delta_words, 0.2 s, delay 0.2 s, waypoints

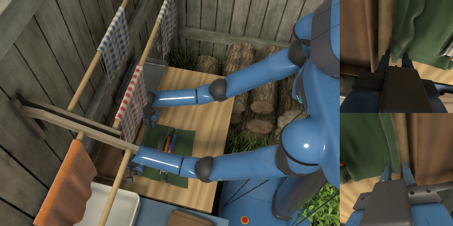R -170 1406 821, -9 100 2, -96 -9 28, 34. L -228 1406 563, -5 100 2, 96 6 -27, 36. Base. Camera 1423, -4 85 53, 100 5 0

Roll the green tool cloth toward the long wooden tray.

R left 1 close 8 L right 0 tipleft 1 close 9 B500500500
